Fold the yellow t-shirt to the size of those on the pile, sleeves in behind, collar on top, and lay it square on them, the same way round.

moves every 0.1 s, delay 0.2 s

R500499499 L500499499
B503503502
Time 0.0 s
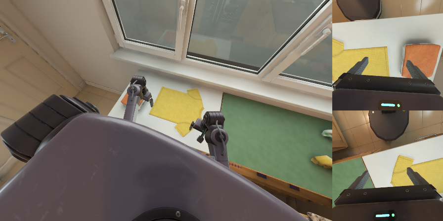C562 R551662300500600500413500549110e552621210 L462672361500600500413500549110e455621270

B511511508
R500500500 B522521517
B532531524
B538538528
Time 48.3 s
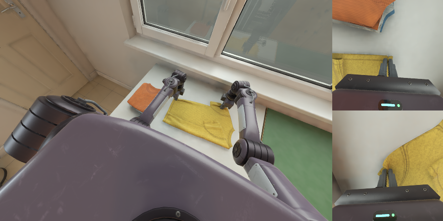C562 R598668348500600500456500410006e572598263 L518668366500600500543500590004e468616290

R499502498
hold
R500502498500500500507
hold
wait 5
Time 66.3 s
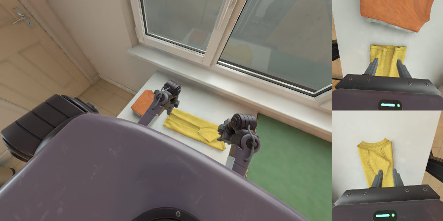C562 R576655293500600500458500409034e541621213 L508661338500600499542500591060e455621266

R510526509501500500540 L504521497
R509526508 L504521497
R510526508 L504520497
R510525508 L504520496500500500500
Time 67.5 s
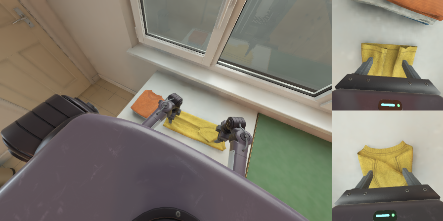C562 R585681302500600500458500409085e554621218 L512681336500600500541500591085e453621267

hold
R500502500 L499502500
R500504500 L499504500
R500506499 L500506500
R500507499 L500507499
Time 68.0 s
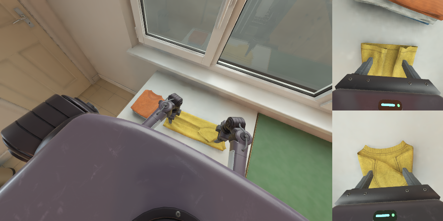C562 R585682303500600500458500409085e554621218 L512682336500600500541500591085e453621267

R500507499 L500507499
R500507499 L500507499
R500506499 L500506500
R500505499 L499505500
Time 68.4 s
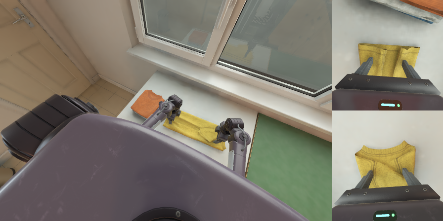C562 R585685302500600500458500409085e555621218 L513685336500600500542500591085e453621268

hold
R499500499 L499500499
hold
hold
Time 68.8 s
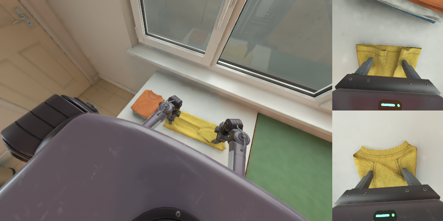C562 R586687302500600501458500409085e556621218 L513687336500600500542500591085e453621268

hold
R499500500 L500501499
R499501500
R500501499 L499501500
hold
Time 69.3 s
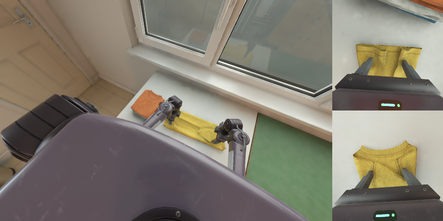C562 R585687303500600500458500409085e556621218 L513687336500600500542500591085e453621268

L500501499
R499501499
L499502499
R500501499
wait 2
R499501499499500500500
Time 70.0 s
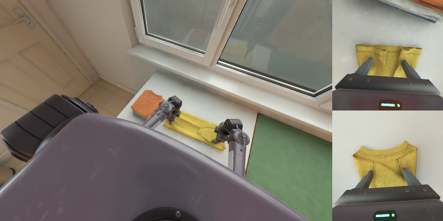C562 R586687303500600501458501409085e556621218 L513687336500600500542500591085e453621268

R498501497499501500500 L500502501500502500500
R497501495499503500500 L501502504500504500500
R495502493499506500500 L503502508500506500500
R494501491499508500500 L504502511500508500500
R492501489499510500500 L506502513500510500500
